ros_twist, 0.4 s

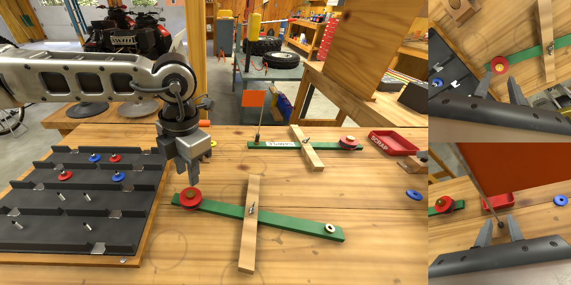R 550 -616 59, 70 1 -71, 2 -100 0, 32. L 398 71 116, 0 0 -100, -70 -71 0, 36. Base. Camera 127 3 413, 79 3 -61, 3 -100 0

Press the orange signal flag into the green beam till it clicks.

right_twist: {linear: {x: 0.000, y: -0.001, z: 0.000}, angular: {x: 0.00, y: 0.00, z: 0.00}}
right_gripper: {position: 0.000}
left_twist: {linear: {x: 0.000, y: 0.000, z: 0.000}, angular: {x: 0.00, y: 0.00, z: 0.00}}
left_gripper: {position: 0.036}
cmd_vel: {linear: {x: 0.000, y: 0.000}, angular: {z: 0.000}}
